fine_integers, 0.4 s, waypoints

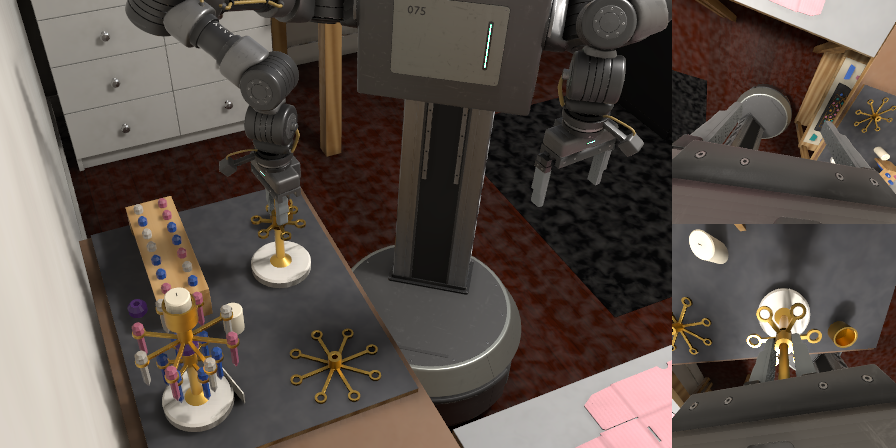R 438 -256 159, 0 0 -100, -71 -71 0, 23. L 420 249 312, 0 0 -100, 67 -74 0, 110. Base. Camera 1465 125 1116, -72 -19 -67, -25 97 0
43849,-25598,15930,-29020,11994,63,2269,42015,24859,31165,-29295,-11345,26,11000,0,0,0

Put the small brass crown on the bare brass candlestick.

43765,-25625,15153,-29012,11983,38,3570,41957,24875,31194,-29297,-11346,17,11000,29,0,0
